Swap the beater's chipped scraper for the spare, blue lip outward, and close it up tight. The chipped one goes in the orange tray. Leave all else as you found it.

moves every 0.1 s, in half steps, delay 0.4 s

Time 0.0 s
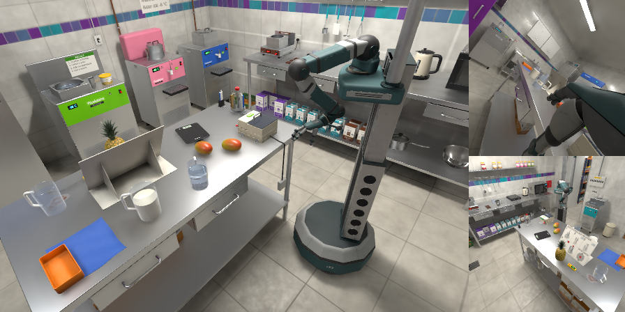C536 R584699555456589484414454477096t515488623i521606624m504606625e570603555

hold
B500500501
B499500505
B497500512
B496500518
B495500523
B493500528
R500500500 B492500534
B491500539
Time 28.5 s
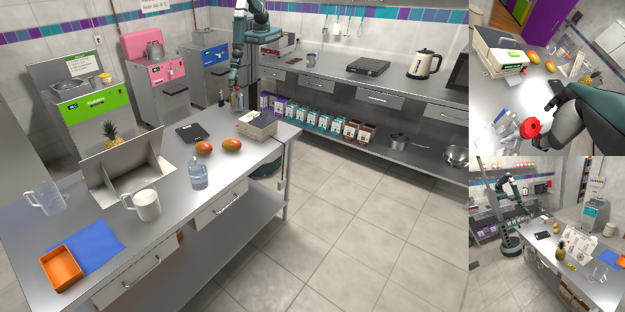C536 R489683707500600500456500410031t510514624i515576625m506543574e514549764

R529502492500494500500t502495501
R528502489502494500500
R531502498502494500500i502495500
R529502510t500499500i502494500
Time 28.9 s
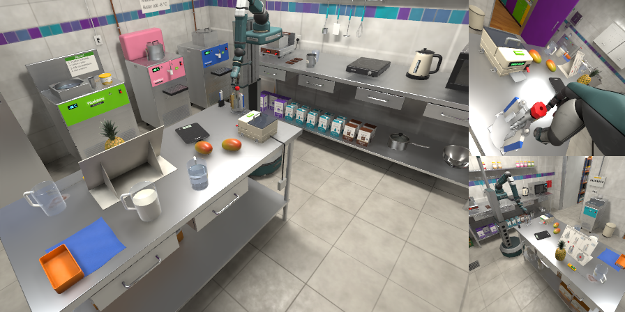C536 R495683716500600500456500410024t514522624i515578626m506543574e514546766

R525502513502496498500i502491500
R518502488502496498500i501488499
R505502458500496500500i500486499
R479500447500500500500i500493499
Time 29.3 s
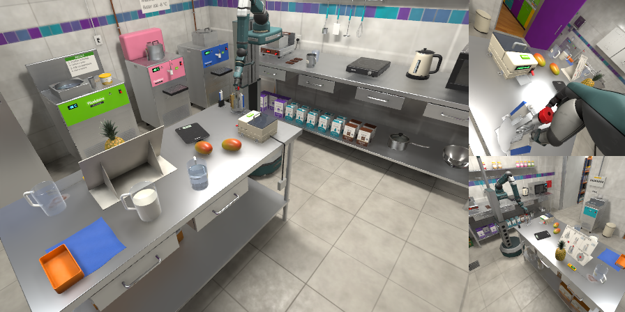C536 R499683714500600499460499408030t515518625i514583626m506543574e517545765

R457500458500506500500i499502500
R460498485500506500500i499504501
R473498507500506500500i499504501
R474498511500506500500t495505499i500502500
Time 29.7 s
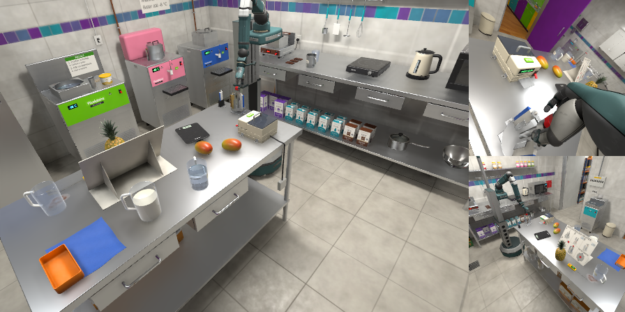C536 R500683708500600500462500407025t515517625i516571625m506543574e519547763

R469500504498504502500t493507499
R476500497498502502500t492509499
Rt494512499
R499500496500500500500t498512499
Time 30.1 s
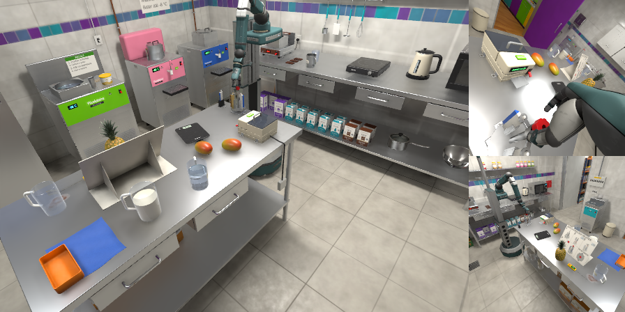C536 R495683707501600501458501409033t520512625i515576626m506543574e516548764

R502498496t501512499
R499498496t503511499
R492498487t505511499
R486500484500502500500t506511499
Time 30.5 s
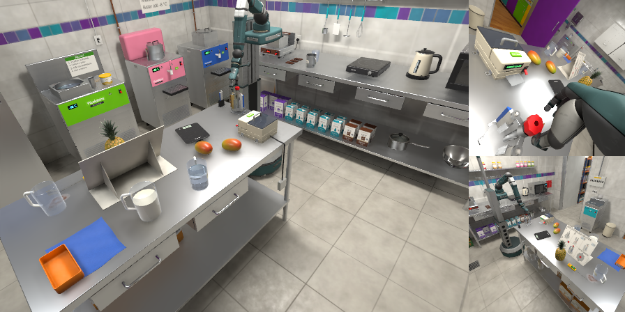C536 R491683708500600500457500410031t510514624i515576625m506543574e514548764

R489498511500504500500t508510499
R498498544500506500500t509510499
R521498553500502500500t508505500
R543498544500496500500t503498501
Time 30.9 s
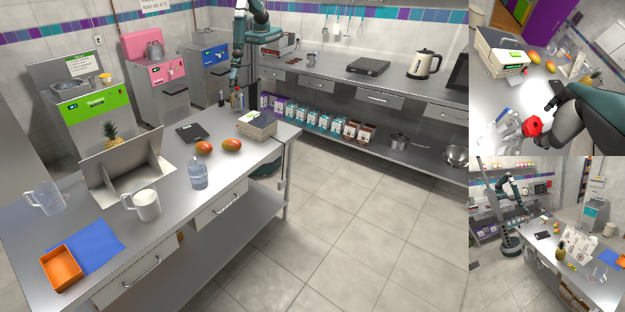C536 R490683707500600500456500410028t509517624i515576625m506543574e514549764

R540500517500494500500t499493501
R527502493500494500500t498492501
R528502489500494500500
R531502498502494500500t499497500i502495500
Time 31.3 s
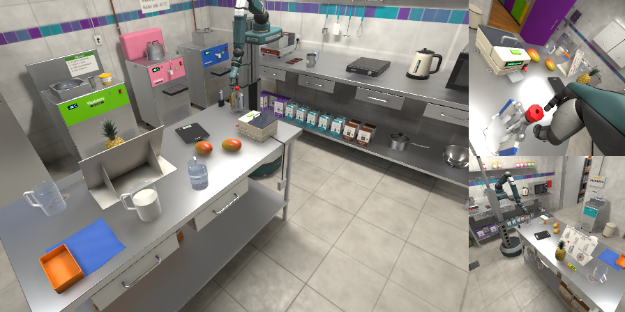C536 R493682714500600500455500411019t518526623i515576625m506543574e514546766

R529502510502494500500i502493500
R525502513t499499500i502491500
R518502488500496498500i501488500
R505502458500496500500i500487499
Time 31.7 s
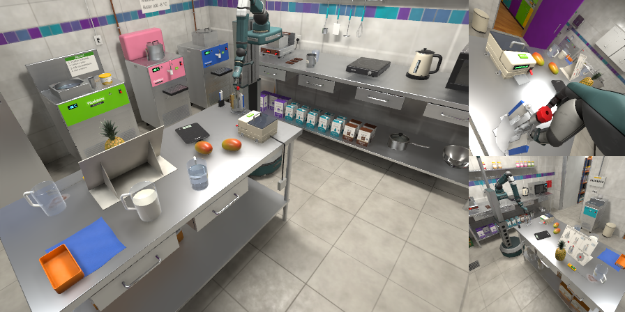C536 R499682714500600500459500409030t516518624i514582625m506543574e517545765

R479500447500500500500
R457500456500506500500i499502500
R460498485500506500500i499505500
R473498509500506500500
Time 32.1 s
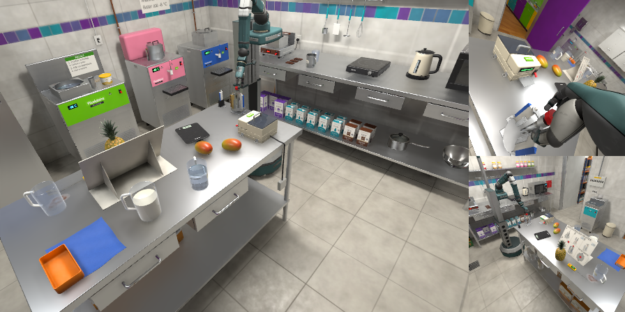C536 R502683712500600500462500407027t515517624i516575626m506543574e519545764

R474498511500506500500t495505500i500502500
R469500502500504500500t493507499
R469500488500504502500t493509499
R476498485t494512499
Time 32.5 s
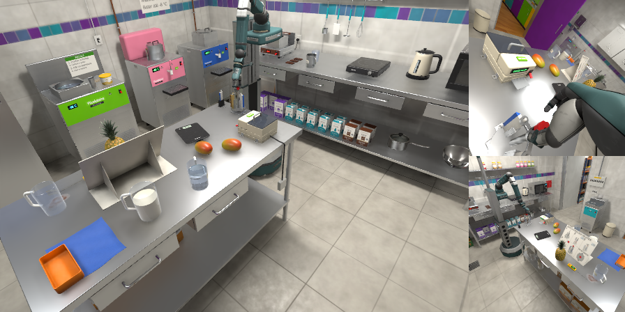C536 R496683706500600500459500409032t521512625i515575625m506543574e517548763

R487498510498504502500t498514499
R499500542t502513499
R523500553500500500500t503506500
R541498543500496500500t503498500
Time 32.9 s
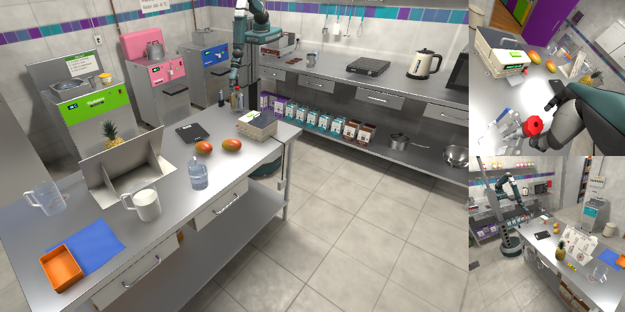C536 R490683707500600500456501410035t512510624i515576625m506543574e514548764

R538500515500494500500t503495501
R529502492500494500500t502495501
R528502489502494498500
R531500498502494498500i501495500
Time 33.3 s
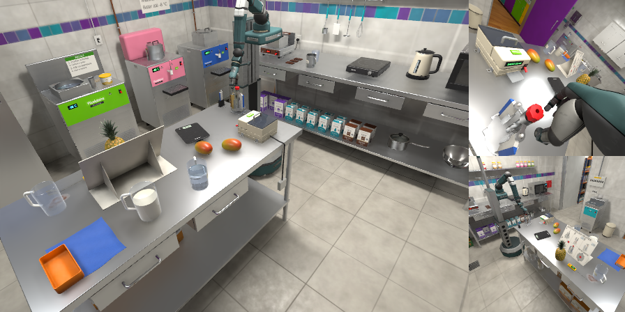C536 R493682715500600500455500410022t513523624i515576625m506543574e514546766

R531500510
R525502513500496500500i502491500
R516502488500496500500i501488500
R505502458502496500500i501486500
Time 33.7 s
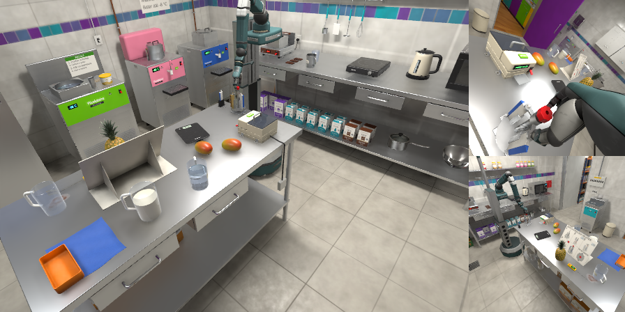C536 R499682714500600500459500409030t515518625i514582625m506543574e517545765

R479500447502500500500i500492499
R457500456500504500500i500501500
R460500485500506500500i499504500
R473498509498506500500i499505500
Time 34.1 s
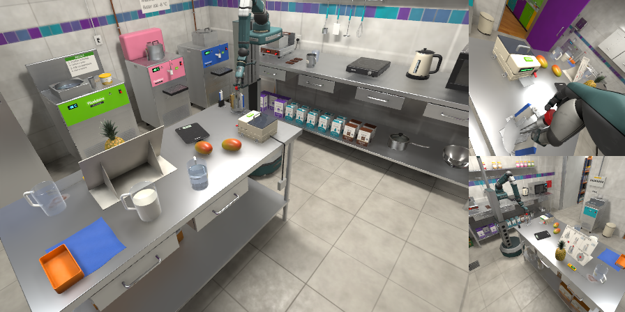C536 R502682713500600500462500408027t515517625i516575626m506543574e519545764

R474498511498506500500t495505499
R470500500500506500500t493506499
R469500488t492508499
R476498485t494512499
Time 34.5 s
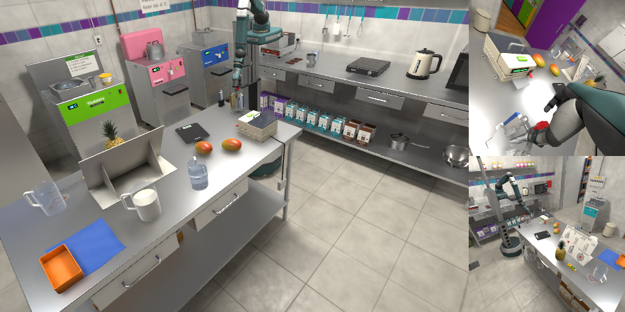C536 R495682707500600500459500409032t521513625i515575625m506543574e516548764

R487498510498504502500t498514499
R499500542t502513499
R521500553500500500500t503507499
R541498543500496500500t503498500
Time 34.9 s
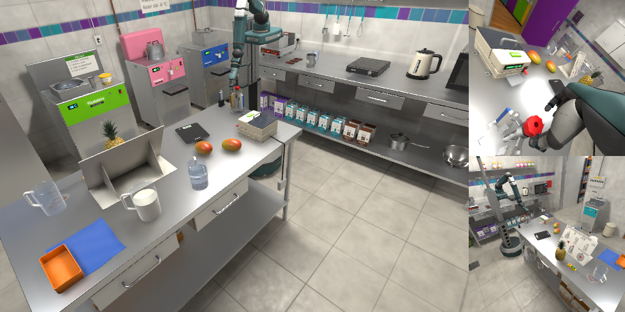C536 R490682707500600501456501410034t510511624i515576625m506543574e514548764

R540500515500494500500t503495501
R529502492500494500500
R528502489502494500500t501497501
R531500498502494500500i502495500
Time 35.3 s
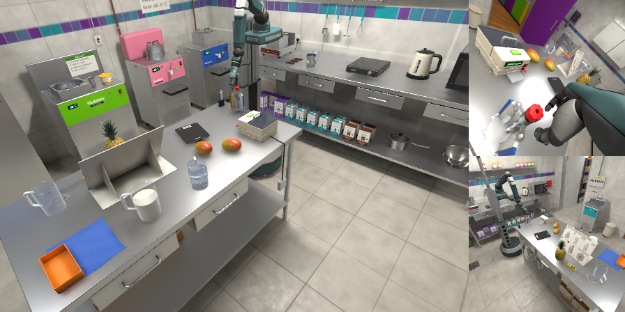C536 R494682716500600500456500410022t513523623i515576625m506543574e515545766

R529500510i502493500
R525502513500496500500i502490500
R516502488502496500500i502488500
R505502458502496498500i501486500
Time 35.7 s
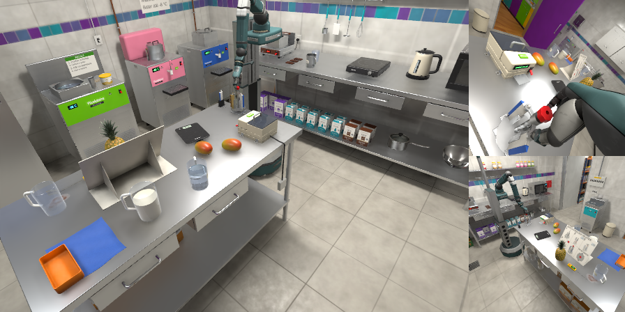C536 R498682714500600500459500409030t515518624i513582625m506543574e517545765

R479500447500500500500
R457500456500506500500i499501500
R460500485500508500500i499505500
R473498509
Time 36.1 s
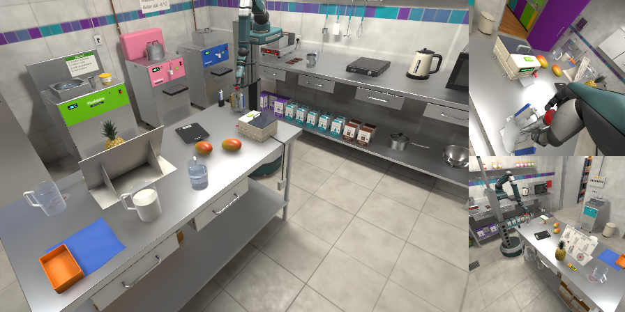C536 R502682711500600500462500407026t515517625i516573625m506543574e519546764

R474498511498504502500t495505499
R469498502500506500500t493507499
R476500497500504500500t493509499
Rt495512499
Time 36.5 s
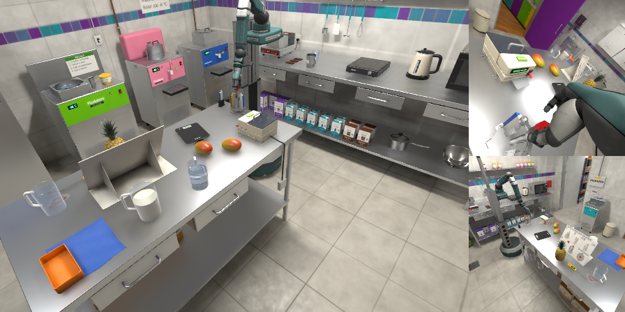C536 R496682706501600500459501409032t521512625i515575626m506543574e517548763

R501498496t499511499
Rt502509499
R501500496t505508500
R493500489t507507500
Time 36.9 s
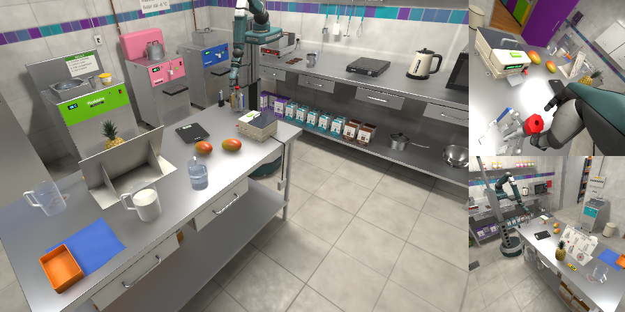C536 R491682708500600500456500410030t510514624i515576626m506543574e514548765

R488500484t508507500
R489500511500504500500t510506500
R498502546500506500500t510503500
R521500555498502500500t508499500
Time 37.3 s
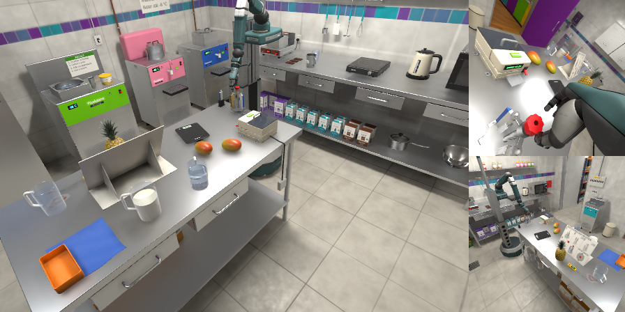C536 R491682708500600500457500410027t508518624i515576626m506543574e514548765

R541498545500496500500t504497500
R540500519500494500500t498495501
R529502494500494500500t496495501
R528502487500494500500
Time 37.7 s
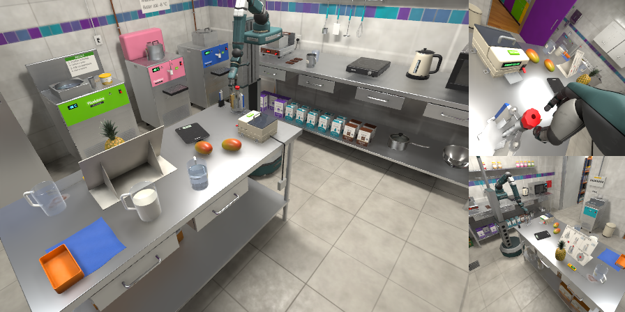C536 R490682712500600500455500411021t517524624i515576626m506543574e513547766

R533500494502494500500t498498500i502495500
R531500508502494500500
R526500515i502491500
R519502492500496498500i502488499
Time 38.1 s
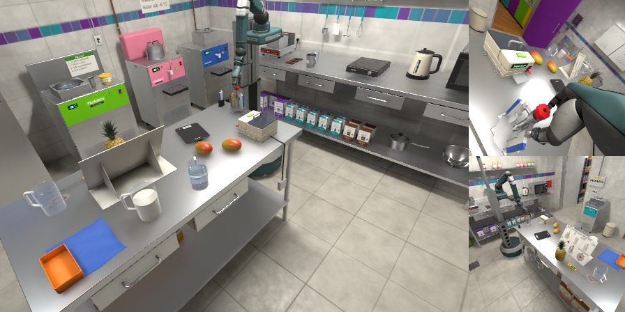C536 R496682714500600499458499409028t516519624i514580626m506543574e516545766

R509502461500496500500i502485499
R482500447500500500500i501489498
R457500454500504500500i499500500
R458500483500506500500i499505501
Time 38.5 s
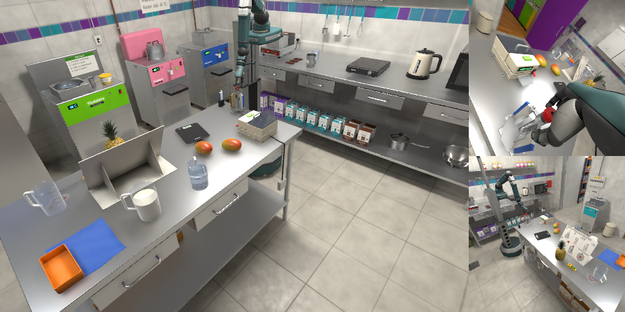C536 R502682715500600500461500408031t515518624i515584626m506543574e518544765

R471498506500506500500i499506501
R474498511500506500500t494504500
R469500504500504500500t490504500
R469500492500504502500t489504500
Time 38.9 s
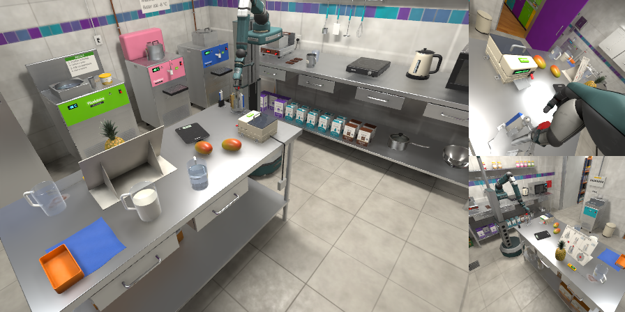C536 R497682706500600500460500408028t518515625i516571625m506543574e518547763

R471498486t484507500
R479498505500502502500t480511500
R489498527t476517499
R513498524498496502500t479521498
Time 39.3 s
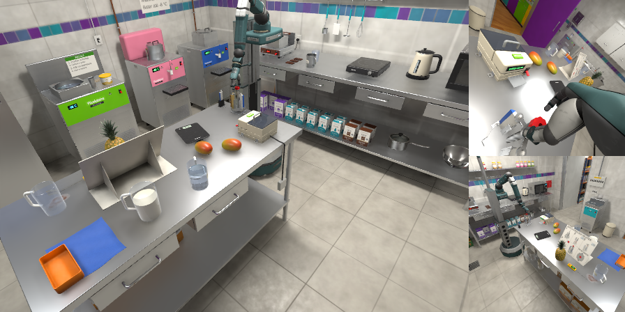C536 R493682707501600501456501410034t532511624i515576625m506543574e515548764

R545502510500490502500t492509498
R546502500503482506500t501499501
R525502497506476513500t505495501
R506502499506474517500t505495501
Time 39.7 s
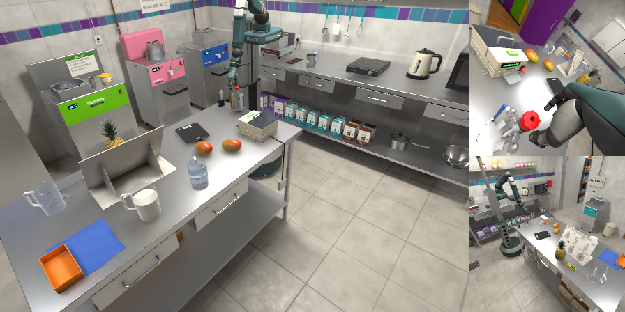C536 R489682710500600500454500411027t514518624i515576625m506543574e513547766

R502502498506474517500
R504502499506474519500
R506500499504474519500
R506500501502474518500
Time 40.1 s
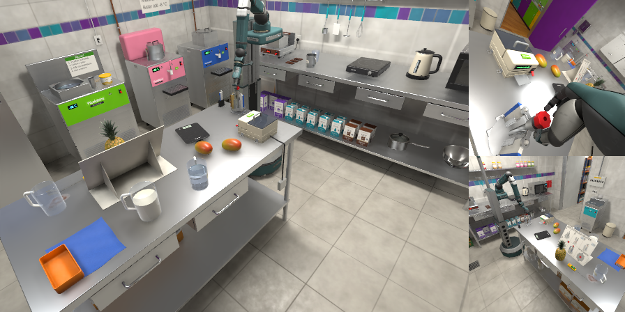C536 R496682711493600502468500405025t513520624i515576625m506543574e516546765

R504500502502476518500
R504502502501476520500
R504502501499474520500
R506502501499476522500
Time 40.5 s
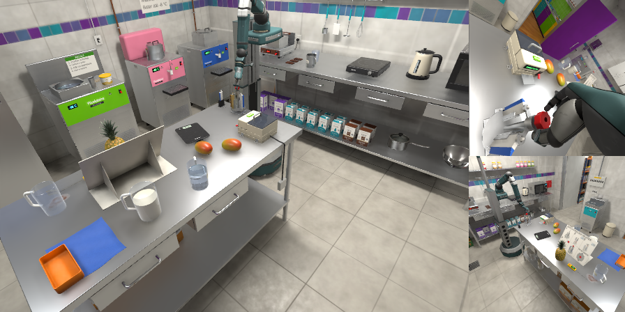C536 R496682710477597502489500401027t515518624i515576625m506543574e518547764

R504502502497476522500
R504502502497478522500
R504502502497478522500
R503502504495478524500
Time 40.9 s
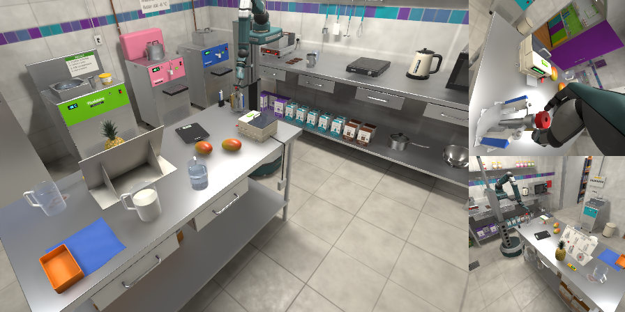C536 R496682710465593498506500400027t515518624i515576625m506543574e519547763

R503502504493480523500
R502502502494488515500
hold
R500500500
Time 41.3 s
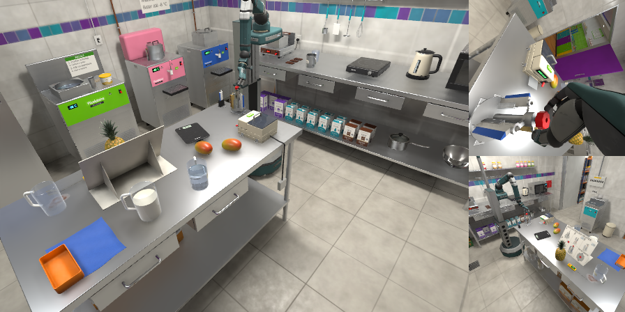C536 R497683711451586489522500403027t515518624i515576625m506543574e520549762

hold
Rt501505500i500495500
Rt501512500i500488500
Rt500511500
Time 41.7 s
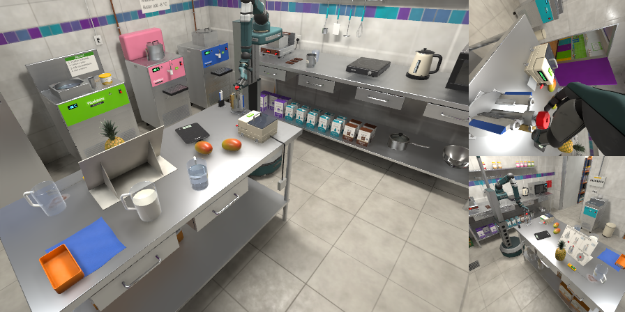C536 R497683711444581482529500404027t515518624i515576625m506543574e520551760

Rt500503500i500497500
Rt500506498i500496498m500500497
Rt501511497i501491497
Ri501490497m500500497
Rt501513497i502490497m500500497
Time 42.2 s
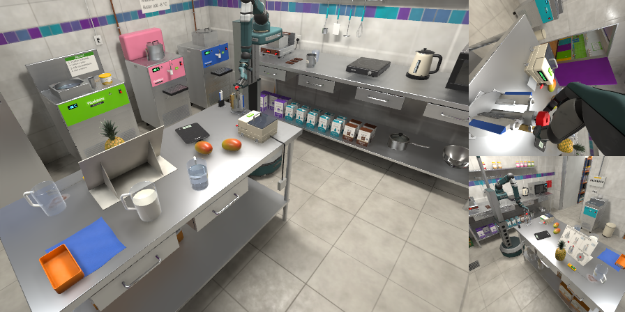C536 R497683711444581482529500404016t515525625i515568626m506543574e520551761

Rm500500497
Rm500500497
Ri501490498m500500497
R502498500m500500497
R502486498
R500472498m500500497
R492460499
R482456498500504500500
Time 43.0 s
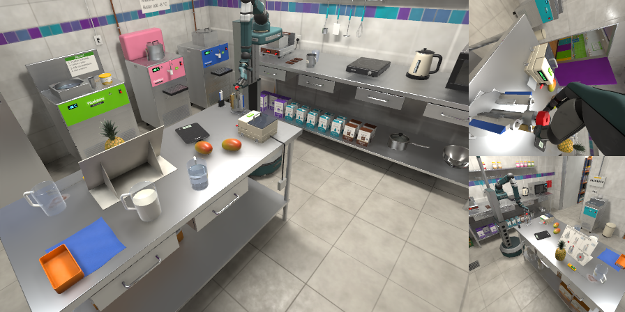C536 R496683711444581483529500404015t516526624i516566625m507544568e520551761

R462470497500508500500i501492498m500501498
R438492496500512500500t500505499i500496499
R416500493500516500500t499493503i498507503m500500507
R436500496t499494502i499505502m500499511
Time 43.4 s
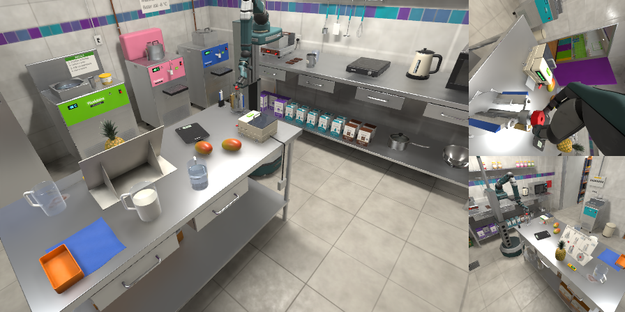C536 R496678711444581483529500404011t517527624i516564624m507544565e520547763

R474498501500504500500t500500501i500499500m500499507
Rt499496501i499503500
Ri499503501m499500502
hold
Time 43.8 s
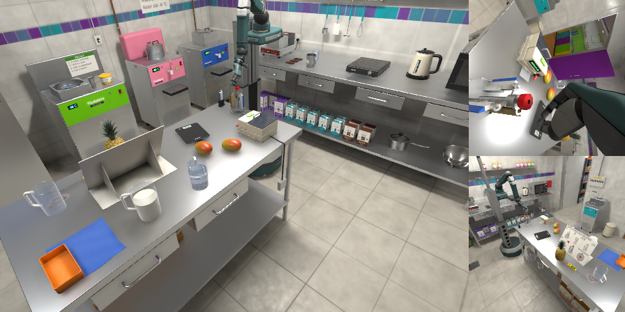C536 R484675710443581487521500402000t516538622i517557623m507544564e515545766

R500500500501502496500t500491501i500509501
R510498499498512484500t500487500i500513500
R520496501495522473500
R522496501496526469500
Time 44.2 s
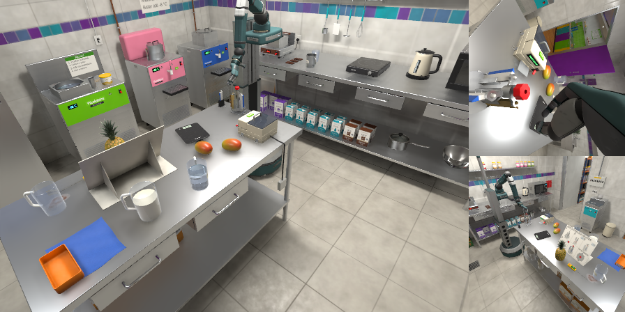C536 R481675710442581489519500402006t515532624i515562625m507543572e514545766

R522498501496528467500t500497500
R520498499496528467500
R522496499498528469500
R522496501498530469500
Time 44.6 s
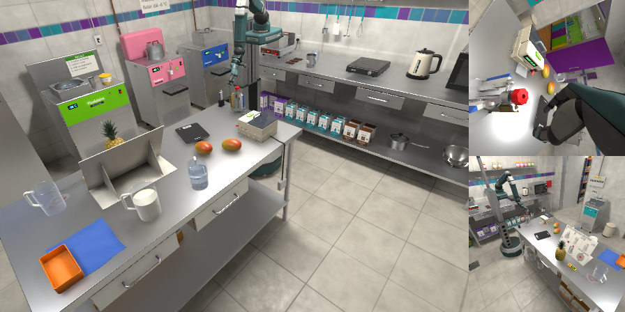C536 R483674710451587492511497401023t515520624i515574625m506543574e515544767

R522498503498530469500
R520498501498530469500
R520502501500530472500
R516516500499524478500
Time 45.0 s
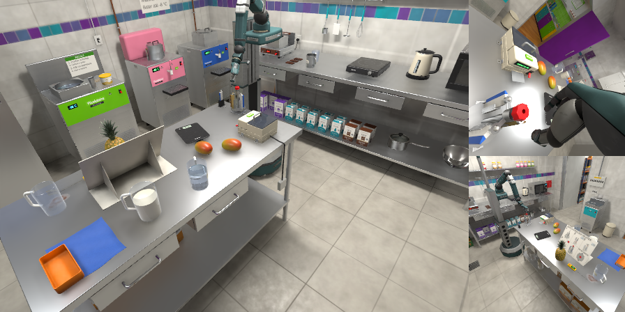C536 R488674710471596497489494401027t515517624i515576625m506543574e516542768

R512528500500516486500
R506534501499508494500
R502534500500502498500
R500520500
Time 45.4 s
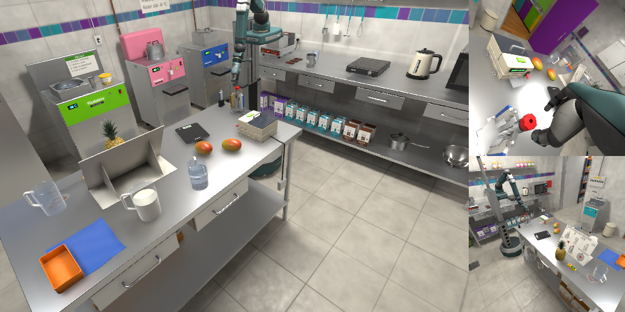C536 R494674711493600500465498406027t515517624i515576625m506543574e517540768

R500506500500500500500
hold
hold
R499500522500502500500
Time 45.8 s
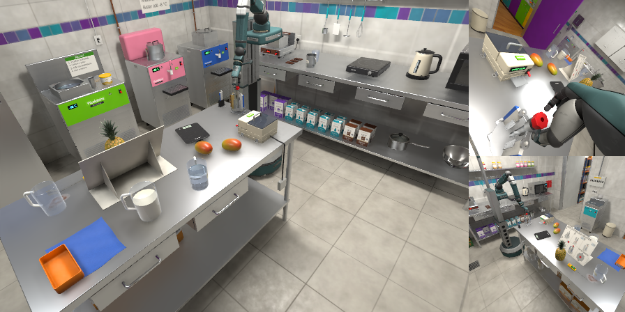C536 R496681711500600500458500409027t515517624i515576625m506543574e516545765

R499500540500504500500
R505500523500500500500
R514500498500496500500
R523500491500494500500i500495500
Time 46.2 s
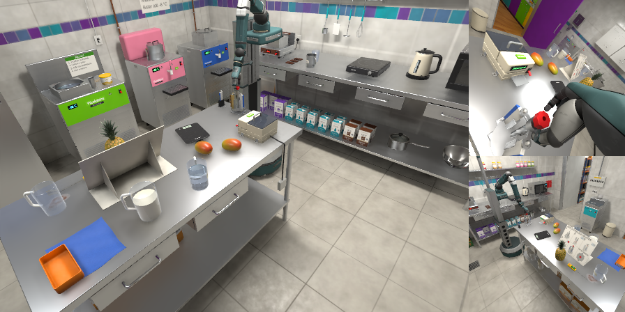C536 R496682711500600500458500409027t515517624i515576625m506543574e516546765

R529500498500494500500i501494500
R529500510i502492500
R525500513500496500500i502490499
R518502488502496500500i502486499
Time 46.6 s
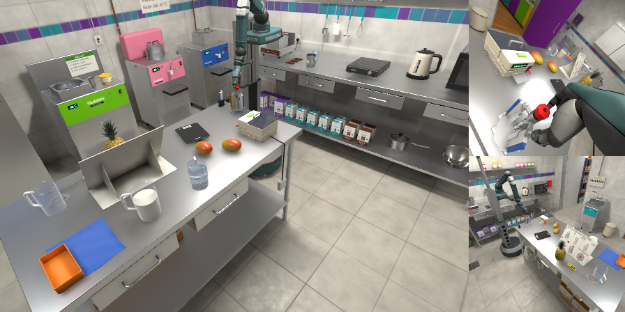C536 R496682715500600500458500409030t515517624i514581625m506543574e516545766

R511502459502494500500i503482499
R484500448500500500500i502487499
R459498457500506500500i500499500
R460500485500506500500i499505501
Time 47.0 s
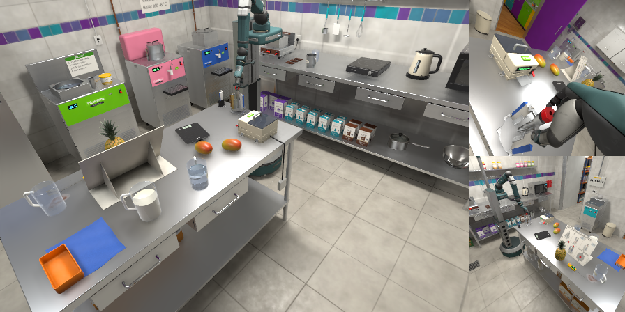C536 R500682715500600499460499408033t515517624i513587625m506543574e518544765

R471498506500506500500i499506501
R475498509t494505500i499505501
R469500502500504502500t490505500
R469500490t489508499i500501500
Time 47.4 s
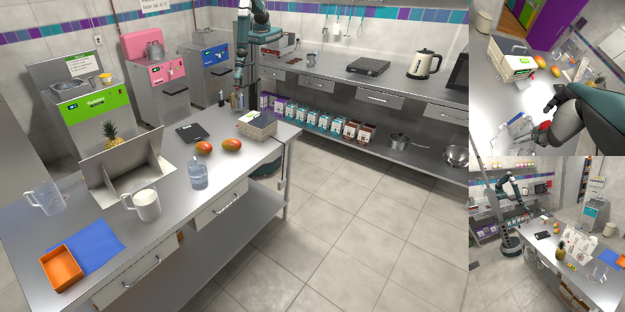C536 R498682706500600500461500408025t516516624i516569625m506543574e518547764

R474498485498502500500t487512499
R485498508498504500500t490516498
R499500540500504500500t497516499
R523500553500500500500t502505500
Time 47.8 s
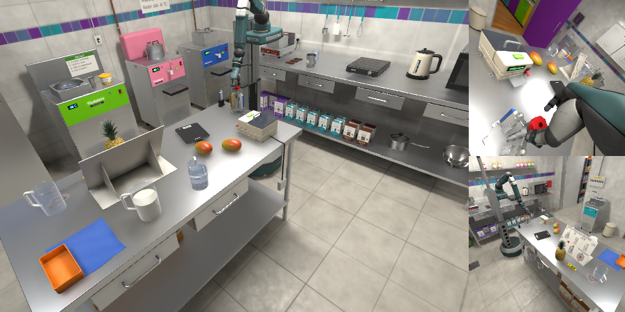C536 R493682708500600501457501410036t523509625i515576626m506543574e515547765

R543498544500496500500t505497501
R540500515500494500500t505494501
R527500491500494500500
R526500487500492500500
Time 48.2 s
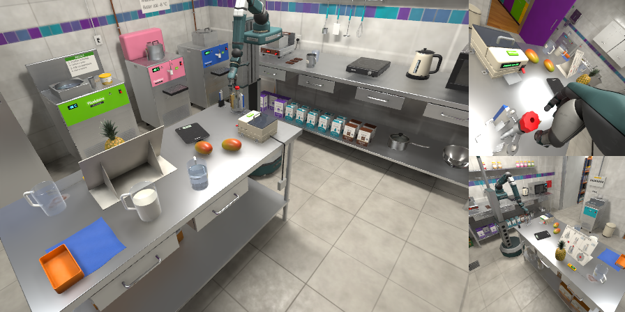C536 R490682712500600500454500411022t509523623i515576626m506543574e514546766

R535500494500492500500i502495500
R533500508
R527500513500496500500i502491499
R516502488502496500500i502487499
